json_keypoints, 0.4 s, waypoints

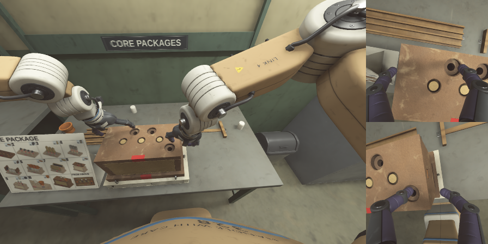R 367 -18 276, 33 15 -93, -20 -96 -22, 51, tips 0 -34 146, 0 33 146. L 448 254 277, 36 -1 -93, 18 -98 8, 117, tips 0 67 146, 0 -66 146. Base. Camera 96 -2 688, 68 -6 -74, -8 -100 0
{"right": {"points": [326.6, -35.5, 387.9, 373.6, 15.6, 283.9, 359.7, -51.7, 268.4], "thumb": [0.0, -34.4, 146.1], "index": [0.0, 32.8, 146.4]}, "left": {"points": [405.0, 255.2, 388.9, 460.5, 186.8, 282.3, 436.2, 321.4, 271.6], "thumb": [0.0, 67.4, 145.6], "index": [0.0, -66.4, 146.3]}, "base": [0.0, 0.0, 0.000]}

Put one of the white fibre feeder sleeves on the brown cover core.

{"right": {"points": [381.0, -107.5, 347.7, 435.9, -67.8, 241.8, 413.1, -138.8, 230.2], "thumb": [0.0, -35.7, 146.1], "index": [0.0, 36.0, 146.3]}, "left": {"points": [419.1, 165.8, 429.9, 471.5, 112.9, 321.9, 452.6, 217.2, 313.9], "thumb": [0.0, 53.4, 145.8], "index": [0.0, -46.8, 146.5]}, "base": [-0.1, 0.2, 0.000]}
